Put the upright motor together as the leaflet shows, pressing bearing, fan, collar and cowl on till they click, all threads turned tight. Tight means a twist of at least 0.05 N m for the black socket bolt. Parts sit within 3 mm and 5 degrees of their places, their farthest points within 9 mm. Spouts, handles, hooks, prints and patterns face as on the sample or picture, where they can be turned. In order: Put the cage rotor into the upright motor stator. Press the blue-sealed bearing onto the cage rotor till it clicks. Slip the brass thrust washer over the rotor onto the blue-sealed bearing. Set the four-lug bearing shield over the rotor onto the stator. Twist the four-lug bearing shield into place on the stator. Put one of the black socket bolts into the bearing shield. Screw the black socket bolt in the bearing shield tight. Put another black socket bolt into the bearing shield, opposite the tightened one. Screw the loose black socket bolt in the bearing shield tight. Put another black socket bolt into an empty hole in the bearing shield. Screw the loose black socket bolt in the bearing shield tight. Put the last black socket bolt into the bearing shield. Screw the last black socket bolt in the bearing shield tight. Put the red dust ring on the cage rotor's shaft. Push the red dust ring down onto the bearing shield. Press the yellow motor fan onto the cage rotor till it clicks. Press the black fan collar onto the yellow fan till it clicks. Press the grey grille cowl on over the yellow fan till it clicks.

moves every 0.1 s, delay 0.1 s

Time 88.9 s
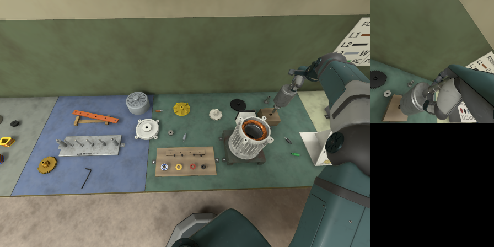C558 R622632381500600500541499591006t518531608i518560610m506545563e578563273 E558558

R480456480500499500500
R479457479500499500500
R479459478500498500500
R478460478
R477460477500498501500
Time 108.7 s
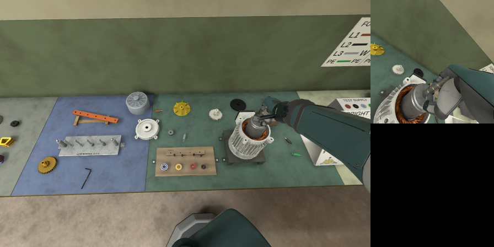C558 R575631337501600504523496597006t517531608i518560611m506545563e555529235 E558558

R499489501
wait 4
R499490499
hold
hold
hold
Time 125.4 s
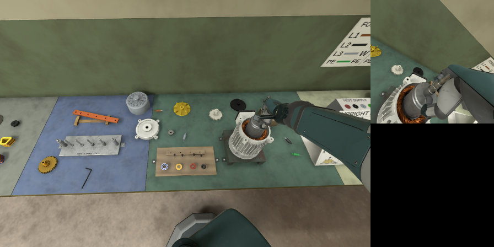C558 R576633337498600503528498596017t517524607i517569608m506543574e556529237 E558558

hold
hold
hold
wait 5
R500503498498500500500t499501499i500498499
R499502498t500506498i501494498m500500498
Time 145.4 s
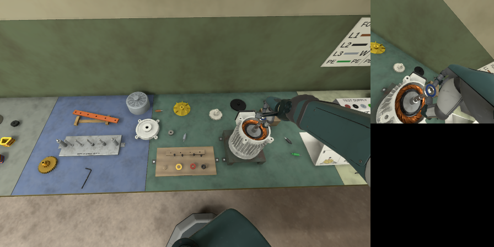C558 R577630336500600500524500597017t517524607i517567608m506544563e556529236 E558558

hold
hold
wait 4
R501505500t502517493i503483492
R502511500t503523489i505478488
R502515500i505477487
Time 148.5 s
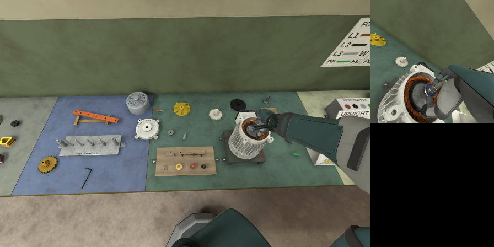C558 R577648337500600500524500597017t517524606i518568609m506545562e559534247 E558558

R500497500
R500497500
hold
hold
R500500499
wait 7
Rt501518492i502482490
Rt500506498i500494498
Rt500499500i501501500
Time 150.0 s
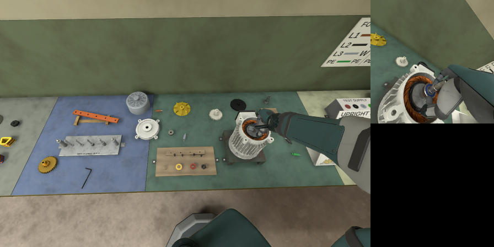C558 R578648336500600500524500597017t517524607i517567609m506545562e559533246 E558558

R501500499t500496500i501504500
Rt499494501i500506500m500500501
R500500500t497491500i499510498m500499505
Rt499497499i499506498m500499506
Ri499502499m500500506
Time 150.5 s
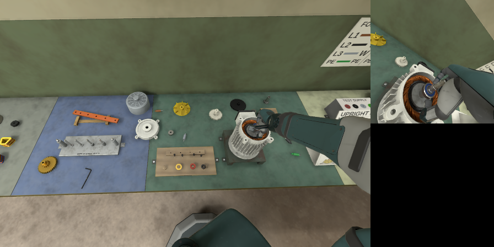C558 R578648336500600500524500597029t516516608i517576608m506545565e558533246 E558558

Rm500500506
Rm500499505
Rm500499504
hold
hold
R500486500t500502500i500499500
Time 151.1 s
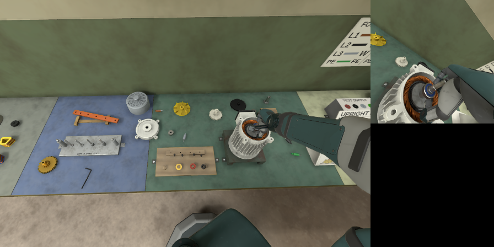C558 R578648336500600500524500597027t516517607i516576608m506543574e558533246 E558558

R500470500t500503499i500497499m500500499
R499457499t500502500i500498500m500500501
R497454499t500502500i500497499m500500499
R483462500500497500500t501500500i500501500m500500501
R466476500500493500500i500501500
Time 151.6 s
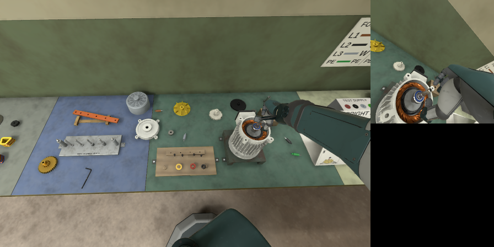C558 R577632336500600500524500597024t516520606i516574607m506543574e556529237 E558558

R456497496499491500500t500499500
R453516492499490500500
R453527489500490500500
R454530487500490500500
R455531486500490500500
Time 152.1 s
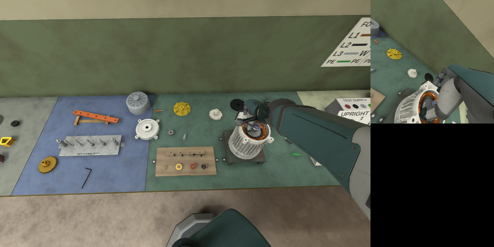C558 R556632333500600500508500600024t516519606i516574607m506543575e551528233 E558558

R456532486500491501500
R457533485500491501500
R457533485500490500500
R457534485500490500500
R457534485500490501500
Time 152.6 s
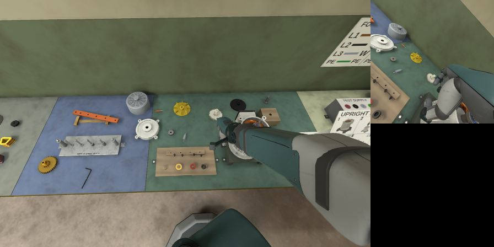C558 R534649326500600500490500600024t516519606i516574607m506543575e546530240 E558558

R458534485500490500500
R458534485500490500500
R459534485500490500500
R459535486500490501500
R460537486500490501500
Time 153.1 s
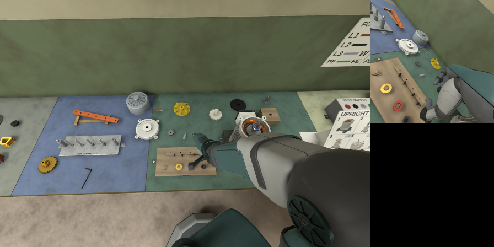C558 R513668318501600500471500596024t516519606i516574607m506543575e536537252 E558558

R462538486500491500500
R468537488500492500500
R474535490500494501500
R483528493500496501500
R491519496
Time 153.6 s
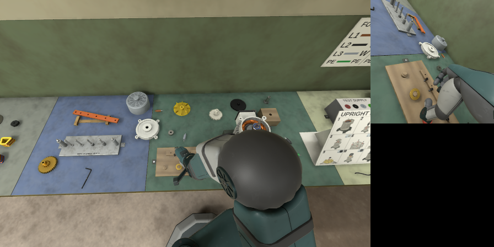C558 R496687312500600499457501590024t516519606i516574607m506543575e522550264 E558558

R496510498
hold
hold
hold
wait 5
R501505500501499500500
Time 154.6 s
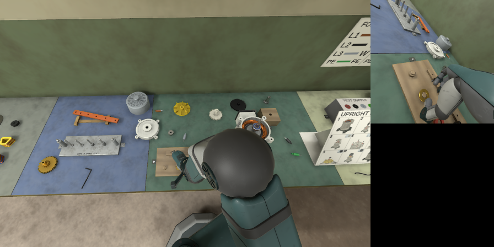C558 R493693311500600500456500590024t516519606i516574607m506543575e519555267 E558558

R501511499
R501514499
R500513500500500500500
R500512500
R500510499
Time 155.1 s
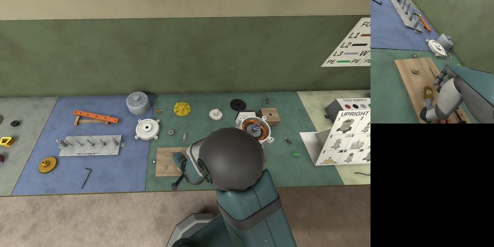C558 R494698311500600501455500589024t516519606i516574607m506543575e518559270 E558558

R500506500
hold
hold
hold
Rt501504500i501495500
hold
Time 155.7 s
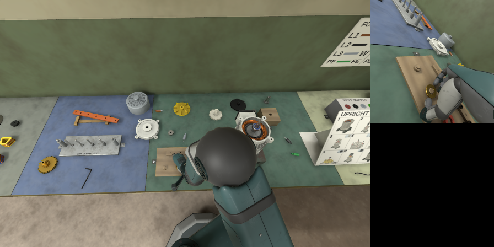C558 R493701311500600500455500589024t516519606i517574607m506543575e517562272 E558558

Ri500495500
Rt500502500i500495500
Rt500503500i500495500
Ri501495500
Rt500500499i500499499m500500499
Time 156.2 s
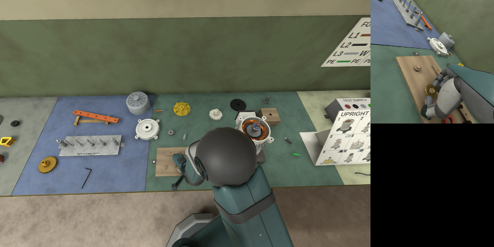C558 R493701311500600500455500589016t517524607i517567608m506543575e517562272 E558558

Rt500502499i500498499m500500497
Rt500504499i500496498
Rt500504499i501496498m500500497
Rt500505499i501493498m500500497
Rm500500497
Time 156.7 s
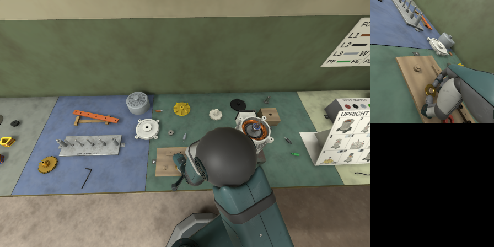C558 R493701311500600500455500589014t517525606i517566607m506544571e517562272 E558558

Ri501495499m500500497
Rm500500497
Rt501502499i501496499m500500497
Rm500501498
hold
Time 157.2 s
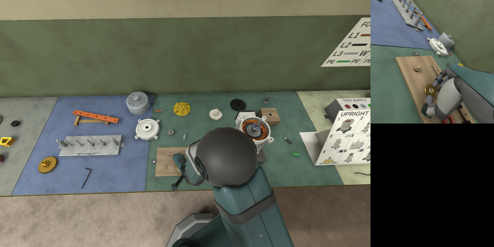C558 R493700311500600500455500589014t517526607i518566608m506544566e517561272 E558558

hold
hold
Ri500496499m500500501
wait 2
R500499500
R500497500
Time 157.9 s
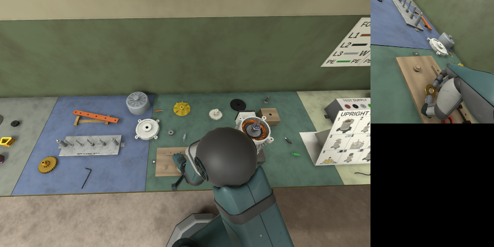C558 R493700311500600500455500589014t517526607i517566608m506544566e517561272 E558558

R501495500
R501492500
R502486500
R504481501500501500500t500503499i501495498
R509475503500502500500i501494497m500500499
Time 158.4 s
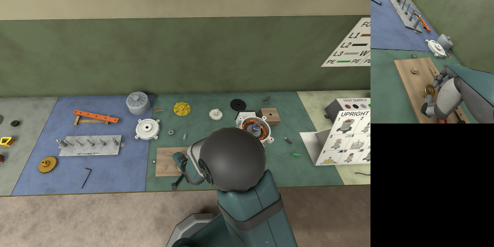C558 R494696311500600501455500589014t518526606i517566608m506544567e519558270 E558558

R514470505500504500500
R522466507500506500500t499504498m500500497
R529463509500507500500
R534463510500508500500
R536463512499509500500
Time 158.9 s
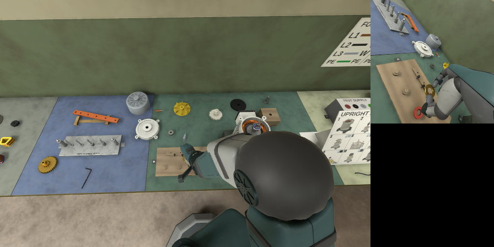C558 R504678314500600501464499593014t517526607i517566608m506545564e528545260 E558558

R538464513499510500500
R540464513500510500500
R540465513500510499500
R541465513500510499500
R541466513500510499500
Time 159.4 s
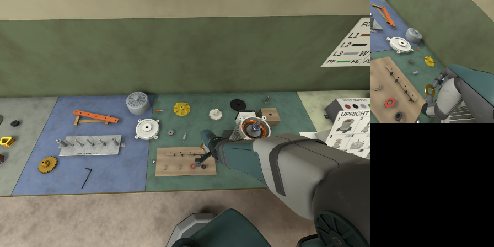C558 R524659321500600500482500598014t517526607i517566608m506544563e541534247 E558558

R541466513500510499500
R541466513500510499500
R542467513500510500500
R543467514500510500500
R543468514500509499500
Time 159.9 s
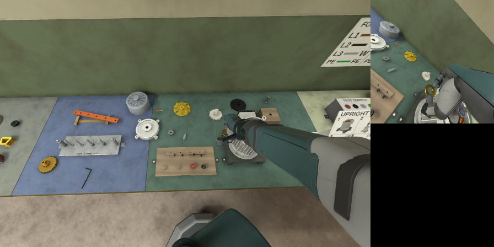C558 R545641328500600500500500600014t517526607i517566608m506544563e548528235 E558558

R544470513500509499500
R544472513500509500500
R543477512500509500500
R540485510500508500500
R535496507500507499500
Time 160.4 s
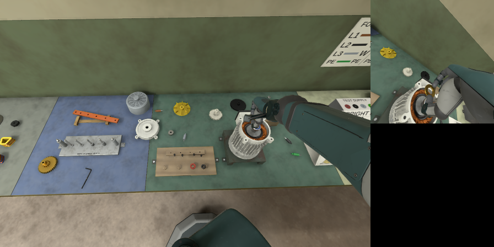C558 R567627335500600500517500599014t517526607i517566608m506544563e552527232 E558558

R528505504500505499500
R518509501500503499500
R510510500
R504506500501501500500
hold
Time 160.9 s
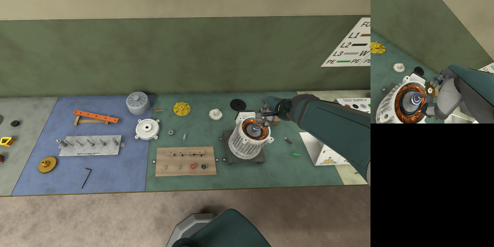C558 R577630336501600500523500597014t517526607i517566608m506544563e555529236 E558558

hold
hold
hold
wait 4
R501503500
R502505500
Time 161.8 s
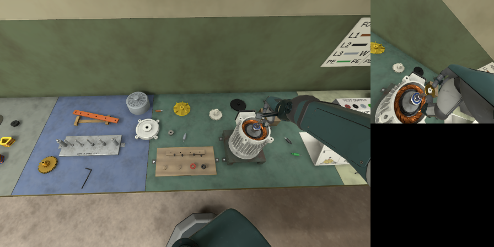C558 R577630336500600501524499597014t517526607i517566608m506544563e556529236 E558558

R501506500
R501507499
R500508499
R500510500
R500511500
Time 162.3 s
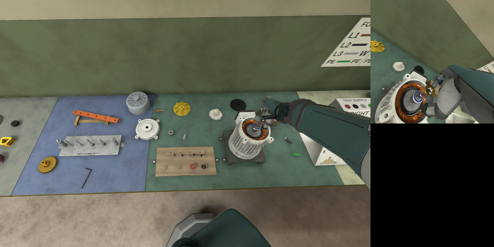C558 R577634336501600500524499597014t517526607i517566608m506544563e556529238 E558558

R500512500
R501512500
R501513500
R500512500
R500512499
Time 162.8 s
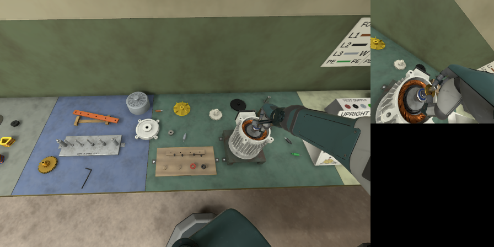C558 R578640337501600500524499597014t517526607i517566608m506544563e557531241 E558558

R500511499
R500510500
R500508500
R500507500
hold
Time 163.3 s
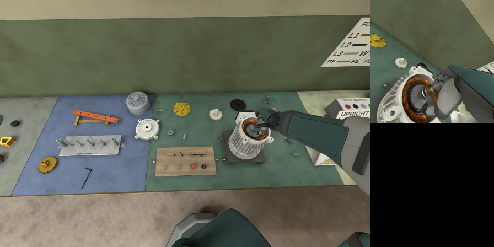C558 R577645336501600500524499597014t517526607i517566608m506544563e558533245 E558558

R501502500
hold
hold
Rt500502499i501497499
Rt499500500i500499500
Rt500498500i500502500
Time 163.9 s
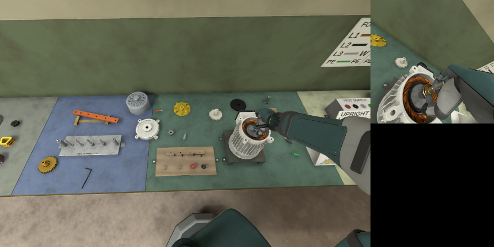C558 R577646336501600501524499597014t518526607i518566608m506544563e558533245 E558558

Rt499495500i499505500
Rt499492500i499509500m500499503
Rm500500506
Rt499497500m500500506
Ri500501500m500500506
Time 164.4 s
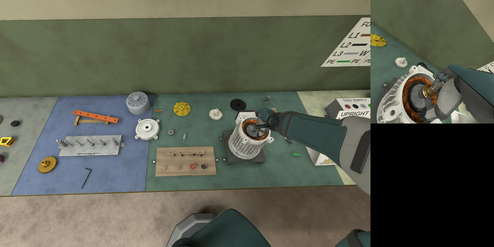C558 R578646336501600500524499597026t517518607i517575608m506544568e558533245 E558558

Rt500501500m500499505
Rm500500504
Rm500500502
hold
hold
R500490500
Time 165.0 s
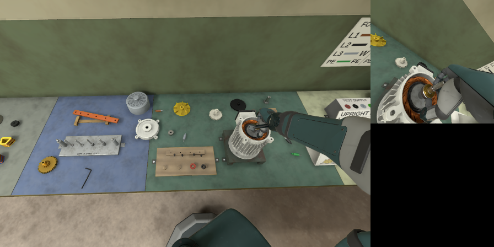C558 R577646336501600500524499597025t516519607i517575608m506543574e558533245 E558558

R500478500
R500466499
R500461499
R500463500
R500471500
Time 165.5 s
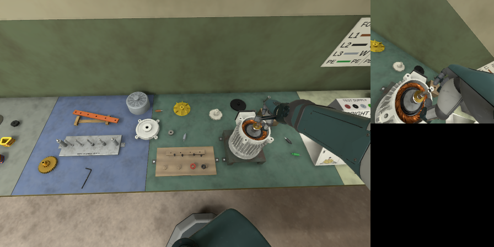C558 R577631337501600501524499597025t516519607i517575608m506543574e556529238 E558558

R500484500
hold
hold
hold
hold
hold
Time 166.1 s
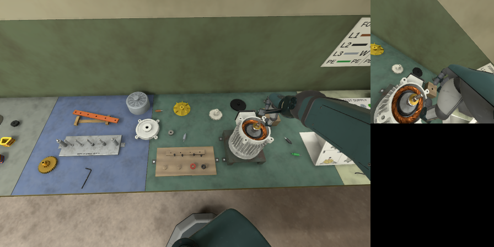C558 R577626337501600500524499597025t516519607i517575608m506543574e555528234 E558558

Rt500499503i500503505m500500504
Rt501491512i500512514m499502520
Rt501480517i502524516m498522542
Rt497473512i504525509m498555544
Rt498478504i505515502m499553528
Rt499489499i503506499m500539508
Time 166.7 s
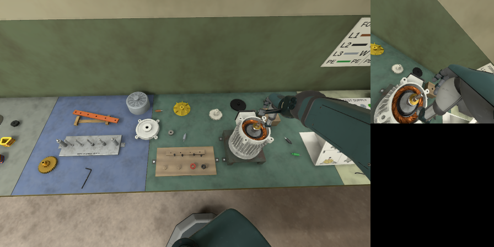C558 R577626337501600500524499597068t517500624i518600625m504565617e555528234 E558558

Rt500496499i501502500m500518500
hold
hold
hold
R490501503499498501500t500506501i500490501m500493500
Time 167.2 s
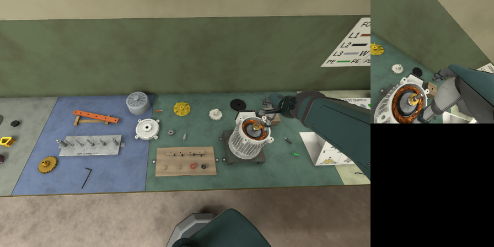C558 R577626337501600500524499597096t515488623i521606624m504606625e555528234 E558558

R478503506499496501500t500511501i500488501m500488500
R465505511500493500500t500515501i500486501m500488500
R456507514500490500500t500513500i500488500m500488500
R450510514500489500500t500506500i500495500m500490500
R447514514500489500500t500505500i500496500m500495500
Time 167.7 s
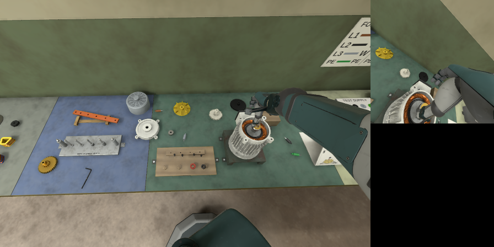C558 R564628341500600499514500599072t515503624i521589626m504592625e553529237 E558558

R446516514501489500500i500499500m500501500
R447518514501489500500t500507500i500496500m500501500
R447519513500490501500t500501500i500499500m500499500
R447520513500490501500t500505500i500497500m500496500
R446521512500490500500t500498500i500501500m500497500
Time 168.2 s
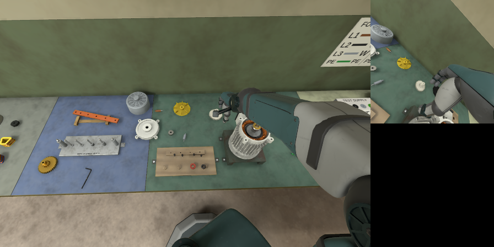C558 R537637348500600499494501600061t515510624i521585625m504588625e547533247 E558558

R446521511501490500500m500499500
R447521510501491501500
R448521509500491501500
R448522509500491500500
R448522509500491500500
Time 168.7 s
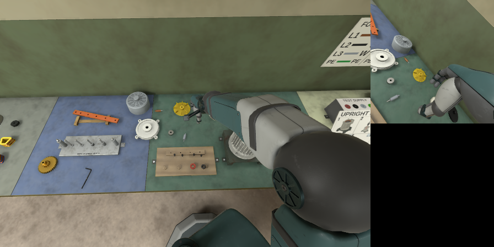C558 R510648354500600499476501597062t515508624i521585625m504585625e537542259 E558558

R448522509501492501500
R448522508501493501500
R448523508500493501500
R449523508500493500500
R450524508501493500500
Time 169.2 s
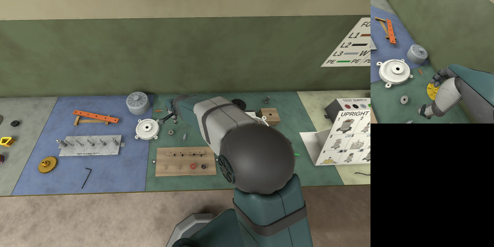C558 R483660359500600499462501593062t515508624i521585625m504585625e524554269 E558558

R450525508501493501500
R451528507501494501500
R454531507501494500500
R461533506501495500500
R469533505500496501500
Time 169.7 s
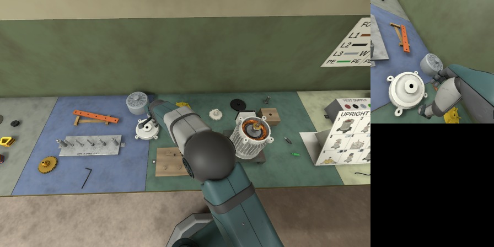C558 R457674364501600499451501587062t515508624i521585625m504585625e511574276 E558558

R480527503
R490520501501499501500
R496510500
hold
R500499500500500500500
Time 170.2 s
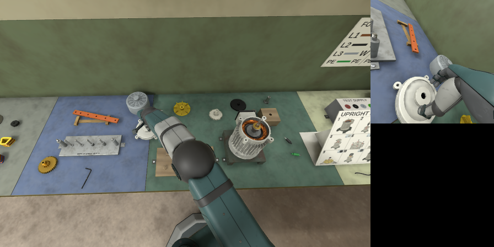C558 R447687365500600500447500585062t515508624i521585625m504585625e505588279 E558558

hold
hold
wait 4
R500505500
R499511500
R499514500
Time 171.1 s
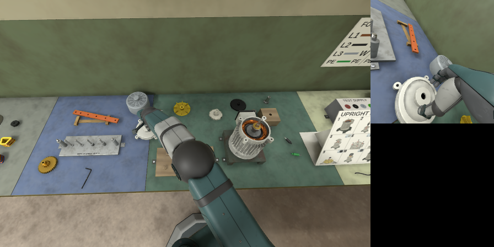C558 R447688365500600500447500585062t515508624i521585625m504585625e505589279 E558558

R500513500
R500512500
R500510500
hold
R500502500
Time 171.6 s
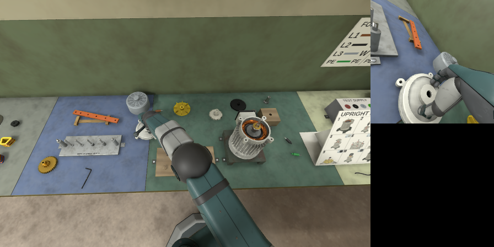C558 R447694365500600500447500585062t515508624i521585625m504585625e505594280 E558558

hold
hold
Rt500505500i500495500m500495500
hold
Rm500495500
Rt500504500i500495500m500495500
